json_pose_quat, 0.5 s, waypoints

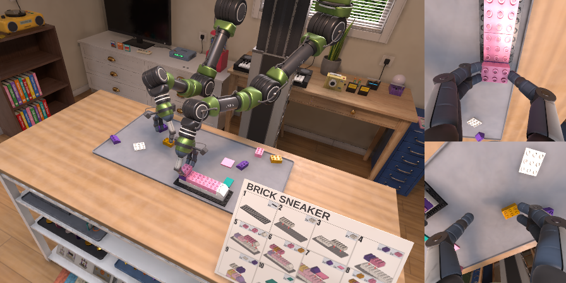R 607 -245 972, -1 -2 -100, -45 -89 2, 76, tips 0 -47 145, 12 46 146, -12 46 146. L 710 -84 937, -4 1 -100, 100 -3 -4, 41, tips 0 29 144, 12 -29 146, -12 -29 147. Base. Camera 1371 286 1662, -73 -30 -61, -43 90 8
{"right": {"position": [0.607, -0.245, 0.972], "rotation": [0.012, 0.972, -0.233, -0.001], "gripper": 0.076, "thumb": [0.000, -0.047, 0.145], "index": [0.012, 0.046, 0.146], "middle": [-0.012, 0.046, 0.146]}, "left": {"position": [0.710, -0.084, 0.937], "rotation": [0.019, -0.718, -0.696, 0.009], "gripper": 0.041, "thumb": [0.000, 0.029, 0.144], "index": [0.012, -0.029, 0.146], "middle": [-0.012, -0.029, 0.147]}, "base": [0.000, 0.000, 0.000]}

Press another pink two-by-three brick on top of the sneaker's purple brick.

{"right": {"gripper": 0.077, "thumb": [0.000, -0.048, 0.145], "index": [0.012, 0.047, 0.146], "middle": [-0.012, 0.047, 0.146]}, "left": {"position": [0.711, -0.085, 0.924], "rotation": [0.022, -0.718, -0.696, 0.016], "gripper": 0.026, "thumb": [0.000, 0.005, 0.136], "index": [0.012, -0.009, 0.141], "middle": [-0.012, -0.007, 0.141]}}
